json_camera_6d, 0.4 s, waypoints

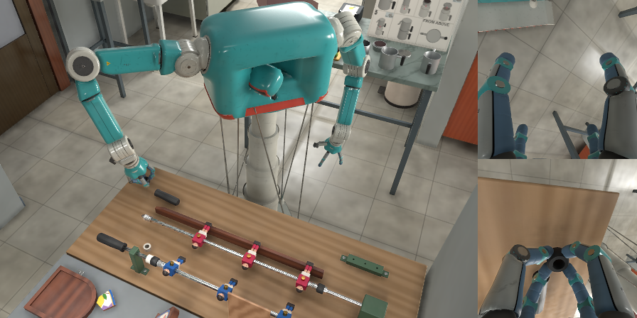R -345 76 1595, 20 52 83, 89 -46 8, 20, tips 0 -16 122, 17 0 122, 0 18 122, -17 0 122. L 426 -23 2071, -9 45 89, -80 -56 21, 126, tips 0 73 123, 73 0 123, 0 -73 123, -73 0 123. Base. Camera 2032, -1 -71 -70
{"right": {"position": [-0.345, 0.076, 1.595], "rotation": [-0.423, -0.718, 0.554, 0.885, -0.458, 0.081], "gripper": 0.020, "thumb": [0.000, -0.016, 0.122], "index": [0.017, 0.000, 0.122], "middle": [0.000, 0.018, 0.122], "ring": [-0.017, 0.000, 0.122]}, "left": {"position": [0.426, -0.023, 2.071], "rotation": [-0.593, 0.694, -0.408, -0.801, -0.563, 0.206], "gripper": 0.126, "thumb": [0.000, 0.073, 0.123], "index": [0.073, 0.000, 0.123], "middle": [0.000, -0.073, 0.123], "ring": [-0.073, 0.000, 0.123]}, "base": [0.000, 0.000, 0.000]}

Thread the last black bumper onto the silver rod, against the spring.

{"right": {"position": [-0.349, 0.091, 1.574], "rotation": [-0.587, -0.436, 0.682, 0.719, -0.668, 0.192], "gripper": 0.006, "thumb": [0.000, 0.009, 0.105], "index": [-0.017, 0.000, 0.096], "middle": [0.000, -0.018, 0.094], "ring": [0.018, 0.000, 0.094]}, "left": {"position": [0.426, -0.023, 2.071], "rotation": [-0.593, 0.694, -0.408, -0.801, -0.563, 0.206], "gripper": 0.126, "thumb": [0.000, 0.073, 0.123], "index": [0.073, 0.000, 0.123], "middle": [0.000, -0.073, 0.123], "ring": [-0.073, 0.000, 0.123]}, "base": [0.000, 0.000, 0.000]}
